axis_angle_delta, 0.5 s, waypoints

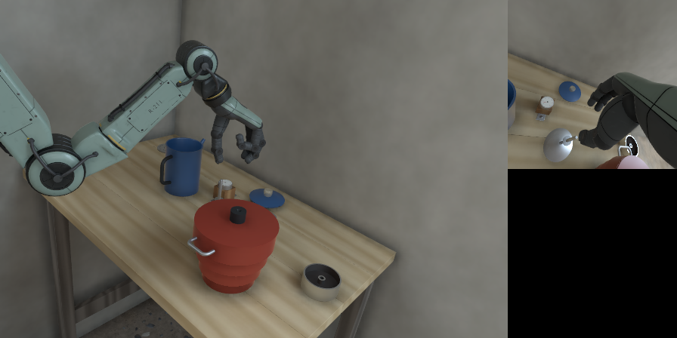R 588 -278 188, -1 -1 -100, 87 -50 0, 54, tips 20 19 148, 30 93 150, 8 92 150, -14 49 79. Base. Camera -172 -747 589, 79 43 -43, 53 -84 14

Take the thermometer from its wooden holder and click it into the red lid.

position: 7.7 6.1 -6.0; rotation: 0.01 -0.06 1.00 9.5; gripper: 5.4; thumb: 0.0 0.0 0.0; index: 0.0 0.0 0.0; middle: 0.0 0.0 0.0; ring: 0.0 0.0 -0.2
base: -0.1 0.0 0.0
